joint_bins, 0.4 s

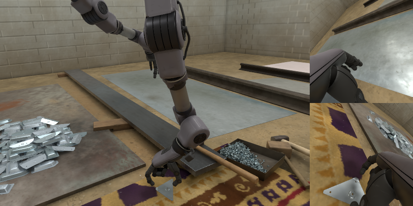R joints -26 9 56 62 -53 -141, -18 -241 28, 0 0 -100, -9 100 0, 40, tips 15 9 117, 24 84 118, 5 43 74, -11 40 66, -27 38 60. L joints 39 -18 31 149 37 -153, 621 -44 274, 0 0 -100, -100 0 0, 96, tips 15 12 123, 26 -105 124, 5 -106 125, -16 -106 122, -40 -102 103. Torso joints 24. Base. Camera -692 -436 549, 91 29 -31, 29 -96 -4

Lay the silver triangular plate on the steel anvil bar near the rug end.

140 129 105 139 130 112 107 128 128 128 128 128 128 128 128 128 128 128 128 128 128 128 128 128 128 128 128 128 255 128 128 128 128 128 128 128 128 128 128 128 128 128 128 128 128 128 128 128
